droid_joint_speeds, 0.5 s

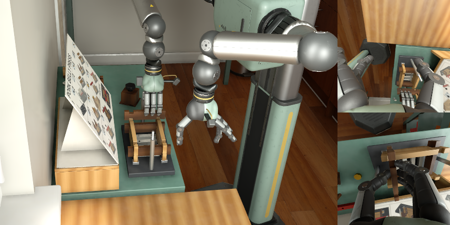R joints 105 18 -115 117 -59 0 115, 423 -18 130, 4 12 -99, 29 95 12, 9, tips 0 -14 145, 23 11 147, 0 12 146, -23 13 146. L joints 131 60 -129 129 -76 13 -42, 413 309 223, 0 0 -100, 96 -27 0, 96, tips 0 58 145, 23 -102 129, 0 -56 147, -23 -102 129. Torso joints 764. Base. Camera 1033 1304 1078, -38 -74 -55, -91 42 6

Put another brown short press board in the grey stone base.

[-0.04, -0.01, -0.02, -0.02, 0.02, -0.04, -0.02, 1.00, 0.000, 0.000, 0.000, 0.000, 0.000, 0.000, 0.000, 0.000, 0.000, 0.000, 0.000, 0.000, 0.00, 0.00, 0.00, 0.00, 0.00, 0.00, 0.00, 0.23, 0.000, 0.000, 0.000, 0.000, 0.000, 0.000, 0.000, 0.000, 0.000, 0.000, 0.000, 0.000, 0.000, 0.000, 0.000, 0.000]
